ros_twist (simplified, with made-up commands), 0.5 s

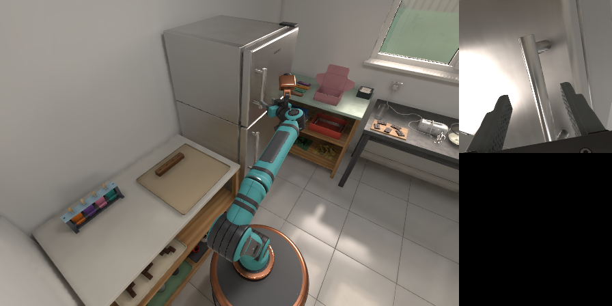R 372 -308 1285, 96 -25 -10, 25 97 0, 56. Base. Camera -299 444 1835, 59 -44 -67, -60 -80 0

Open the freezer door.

twist: {linear: {x: 0.094, y: -0.025, z: -0.011}, angular: {x: 0.00, y: 0.00, z: 0.00}}
gripper: {position: 0.056}
cmd_vel: {linear: {x: 0.000, y: 0.000}, angular: {z: 0.000}}
